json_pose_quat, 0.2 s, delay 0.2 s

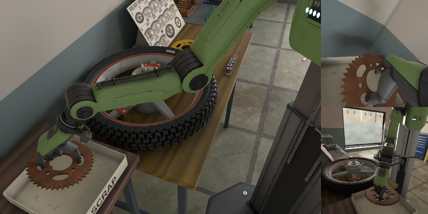R 654 -233 173, 0 0 -100, 98 -20 0, 42, tips 16 7 123, 17 83 121, 7 45 63, -10 43 55. Base. Camera 552 268 777, -27 -66 -70, -90 43 -6
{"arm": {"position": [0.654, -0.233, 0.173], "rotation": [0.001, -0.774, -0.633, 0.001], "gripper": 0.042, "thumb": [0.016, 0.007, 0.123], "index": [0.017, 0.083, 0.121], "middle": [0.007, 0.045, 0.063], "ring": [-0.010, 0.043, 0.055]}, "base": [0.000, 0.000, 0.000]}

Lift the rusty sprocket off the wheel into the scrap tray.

{"arm": {"position": [0.654, -0.232, 0.122], "rotation": [0.000, -0.769, -0.639, -0.002], "gripper": 0.028, "thumb": [0.019, 0.048, 0.111], "index": [0.019, 0.050, 0.114]}}
